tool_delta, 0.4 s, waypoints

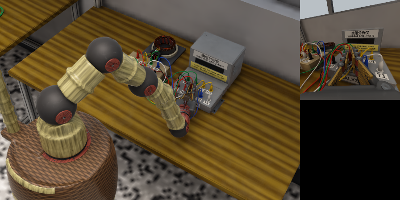R 208 1416 1414, 26 2 96, 96 1 -26, 10. Base. Camera 1511, 0 73 68, 100 -1 0

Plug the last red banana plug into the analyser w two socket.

R502508494500500500490 B500500500
